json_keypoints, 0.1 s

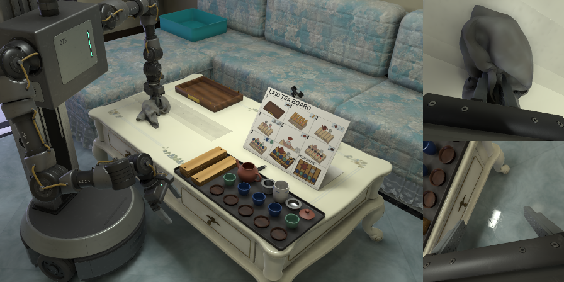R 558 -190 547, 47 15 -87, 13 -99 -10, 110. L 108 588 481, -1 1 -100, 96 -29 -1, 18. Base. Camera 1033 -1145 1505, -28 79 -54, 94 33 0
{"right": {"points": [501.5, -207.8, 651.2, 549.8, -125.9, 553.4, 566.8, -254.1, 540.7]}, "left": {"points": [108.4, 587.2, 600.8, 126.1, 582.2, 480.6, 89.5, 593.5, 480.9]}, "base": [0.0, 0.0, 0.000]}

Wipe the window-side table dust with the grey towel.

{"right": {"points": [501.7, -205.5, 651.9, 550.0, -124.0, 553.7, 566.9, -252.3, 541.5]}, "left": {"points": [50.4, 620.0, 586.7, 64.8, 616.9, 466.7, 35.4, 622.4, 466.8]}, "base": [0.1, 0.0, -0.001]}
